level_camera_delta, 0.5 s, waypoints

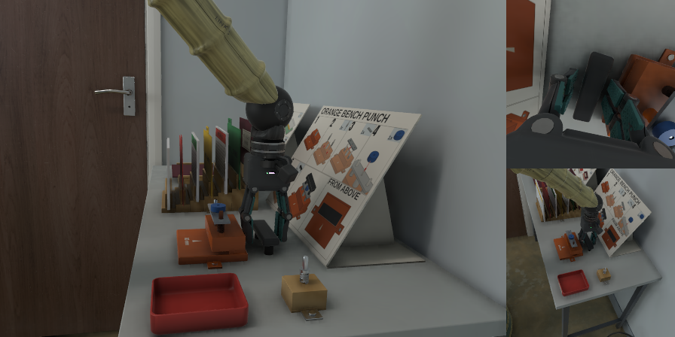R 30 255 721, 0 100 0, -98 0 -21, 53. Camera 287, 1 18 98, 100 -3 0

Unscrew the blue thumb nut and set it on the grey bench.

R486427497500490500500
